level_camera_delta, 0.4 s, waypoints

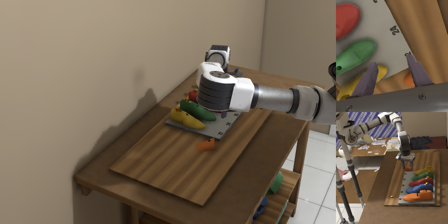R 147 831 1303, -1 100 0, 66 0 -75, 53. Base. Camera 928, -2 54 84, 100 4 0

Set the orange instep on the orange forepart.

R481515425499564500500 B499500500
